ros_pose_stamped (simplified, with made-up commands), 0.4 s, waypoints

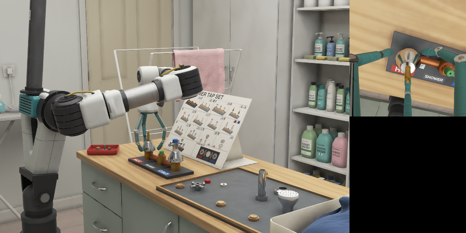R 491 35 943, 0 0 -100, -29 -96 0, 69, tips 0 -41 200, 35 20 199, -35 21 199. Base. Camera -575 -1607 1430, 58 79 -18, 81 -59 -1
pose: {position: {x: 0.4911, y: 0.0347, z: 0.9430}, orientation: {x: -0.989, y: 0.149, z: 0.000, w: 0.002}}
gripper: {position: 0.0690}
thumb: {thumb_x: 0.0000, thumb_y: -0.0410, thumb_z: 0.1996}
index: {index_x: 0.0353, index_y: 0.0204, index_z: 0.1993}
middle: {middle_x: -0.0354, middle_y: 0.0205, middle_z: 0.1990}
base: {forward: 0.0000, left: 0.0000, turn_left: 0.000}

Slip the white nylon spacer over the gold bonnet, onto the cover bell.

pose: {position: {x: 0.4915, y: 0.0342, z: 1.0282}, orientation: {x: -0.989, y: 0.149, z: 0.000, w: 0.002}}
gripper: {position: 0.0697}
thumb: {thumb_x: 0.0000, thumb_y: -0.0415, thumb_z: 0.1997}
index: {index_x: 0.0354, index_y: 0.0203, index_z: 0.1993}
middle: {middle_x: -0.0358, middle_y: 0.0207, middle_z: 0.1991}
base: {forward: 0.0001, left: 0.0000, turn_left: 0.000}
